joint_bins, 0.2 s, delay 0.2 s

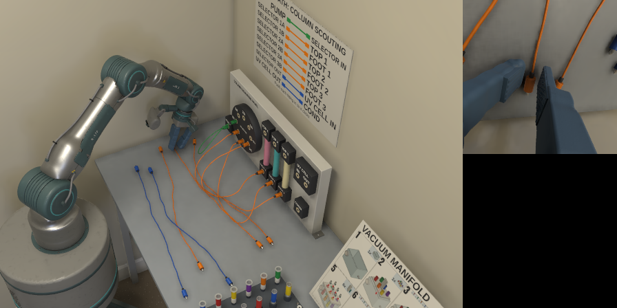R joints -17 54 80 10 64 -68, 571 206 24, -34 6 -94, -92 17 34, 21. Torso joints 161. Base. Camera -201 -1169 1451, 44 58 -69, 79 -61 0

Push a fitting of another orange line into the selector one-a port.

128 130 127 128 127 128 39 128 128 128 128
